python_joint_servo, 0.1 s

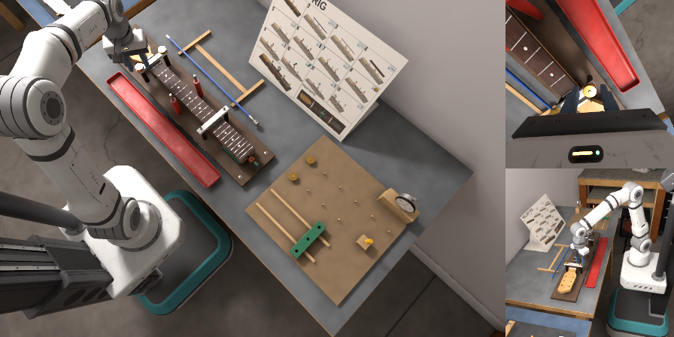R joints -43 13 105 0 63 166, 402 322 90, -1 0 -100, -84 54 1, 40. Torso joints 355. Camera 251 -363 891, 20 23 -95, 72 -70 -2
arm.servo_j([-0.752, 0.219, 1.826, 0.006, 1.099, 2.889])
arm.gripper.move(0.040)
torso.move(0.355)

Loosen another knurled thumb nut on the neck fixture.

arm.servo_j([-0.753, 0.215, 1.832, 0.006, 1.089, 2.889])
arm.gripper.move(0.000)
